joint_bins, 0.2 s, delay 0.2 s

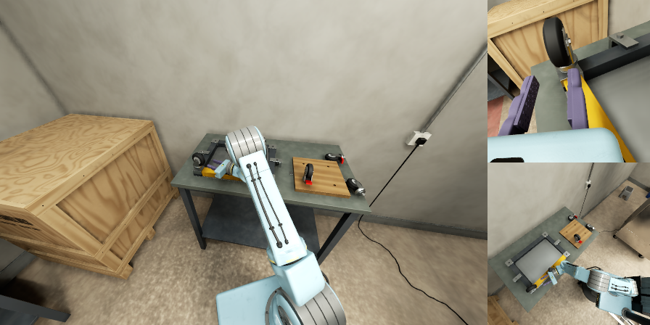R joints -12 50 -18 107 -17 -96 -123, 693 134 91, 69 73 -3, 73 -69 -1, 36. Torso joints 491. Camera 23 161 618, 75 -20 -63, -26 -96 0

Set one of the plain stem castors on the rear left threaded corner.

125 130 128 123 129 132 128 128 128
